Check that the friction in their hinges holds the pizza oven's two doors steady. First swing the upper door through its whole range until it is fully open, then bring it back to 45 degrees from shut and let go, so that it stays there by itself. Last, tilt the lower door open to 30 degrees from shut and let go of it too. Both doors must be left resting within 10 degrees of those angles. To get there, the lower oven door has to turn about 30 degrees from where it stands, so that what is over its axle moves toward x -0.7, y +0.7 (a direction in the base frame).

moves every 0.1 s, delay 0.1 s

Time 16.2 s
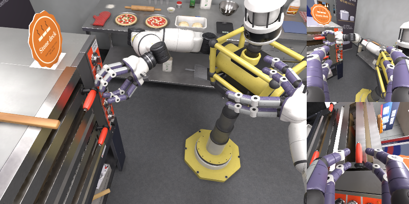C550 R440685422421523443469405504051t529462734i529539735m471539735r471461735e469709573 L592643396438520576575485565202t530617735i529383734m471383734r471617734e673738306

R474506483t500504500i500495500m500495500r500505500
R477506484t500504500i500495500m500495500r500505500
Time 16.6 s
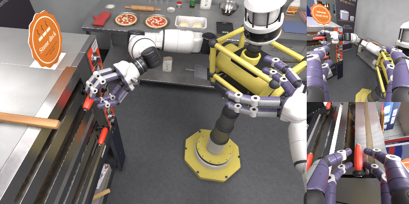C550 R430687415422523443469405504040t529467734i529533735m471533735r471467735e469712569 L592643396438520576575485565202t530617735i529383734m471383734r471617734e673738306

R489503492t500504500i500495500m500495500r500505500
R493501495t500504500i500495500m500495500r500505500
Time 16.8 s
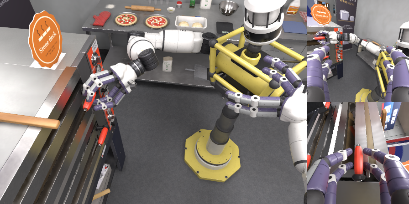C550 R426688412421523443469405504034t529470734i529530735m471530735r471470735e469712568 L592643396438520576575485565202t530617735i529383734m471383734r471617734e673738306

R497501498t500504500i500495500m500495500r500505500
Rt500504500i500495500m500495500r500505500
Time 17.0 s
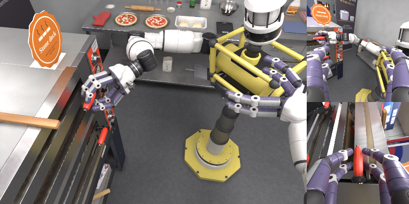C550 R425688411422523442469405504029t529472734i529527735m471527735r471473735e469712567 L592643396438520576575485565202t530617735i529383734m471383734r471617734e673738306

Rt500504500i500495500m500495500r500505500
Rt500504500i500499500m500495500r500505500
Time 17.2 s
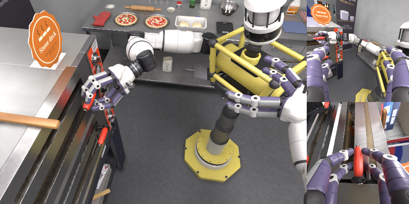C550 R425688411422522442469405505024t529475734i529524735m471524735r471476735e469712568 L592643396438520576575485565202t530617735i529383734m471383734r471617734e673738306

Rt500504501m500495500r500505500
Rt500504501m500495500r500505500
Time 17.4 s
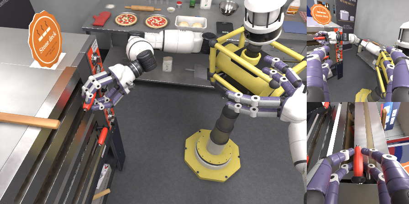C550 R425688411422522442469405505021t529478734i529524735m471521735r471479735e469712568 L592643396438520576575485565202t530617735i529383734m471383734r471617734e673738306

Rt500499500m500495500r500505500
Rm500499500r500505500
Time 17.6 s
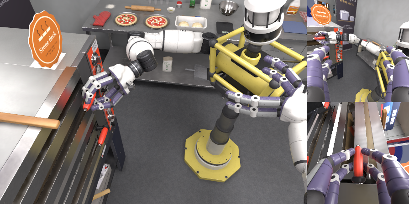C550 R425688412422522442469405505020t529479735i529525735m471518735r471482735e469713568 L592643396438520576575485565202t530617735i529383734m471383734r471617734e673738306

Rr500506499
Rt500510497i500488496m500488495r500511495
